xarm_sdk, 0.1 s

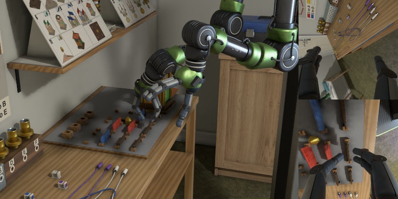R 500 28 74, -4 1 -100, -94 35 4, 22, tips 0 -20 146, 12 19 147, -12 19 147. L 461 420 272, 64 29 -71, -65 -29 -70, 126, tips 0 75 145, 12 -74 147, -12 -74 147. Base. Camera 544 1641 790, -3 -93 -37, -100 3 0
right.set_servo_cartesian([500.2, 28.1, 74.0, 177.5, -0.3, -110.3])
right.set_gripper_position(152)
right.move_thumb(0.0, -20.4, 145.8)
right.move_index(11.5, 19.1, 146.6)
right.move_middle(-11.5, 19.3, 146.5)
left.set_servo_cartesian([461.5, 420.0, 271.6, -135.2, -0.1, -66.0])
left.set_gripper_position(850)
left.move_thumb(0.0, 75.2, 145.4)
left.move_index(11.5, -74.1, 146.5)
left.move_middle(-11.5, -74.1, 146.5)
base.move(0.0, 0.0, 0.0)

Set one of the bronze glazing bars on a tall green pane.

right.set_servo_cartesian([505.0, 39.5, 58.2, 177.0, 0.1, -110.3])
right.set_gripper_position(150)
right.move_thumb(0.0, -20.5, 145.8)
right.move_index(11.5, 19.2, 146.5)
right.move_middle(-11.5, 18.9, 146.5)
left.set_servo_cartesian([461.3, 419.8, 271.8, -135.1, -0.1, -66.0])
base.move(0.0, -0.1, 0.0)
